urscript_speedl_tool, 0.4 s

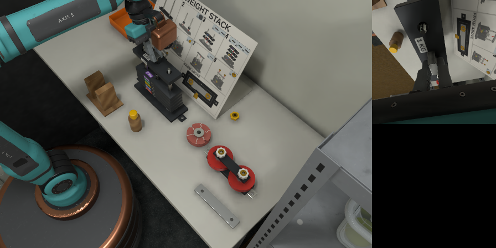R -93 779 716, 23 94 -26, 75 0 66, 14. Camera 1001, 0 85 52, 100 0 0

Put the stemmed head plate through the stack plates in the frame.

speedl(in_tool([0.043, -0.001, 0.110, 0.00, 0.00, 0.00]), a=5)
rq_move(255)
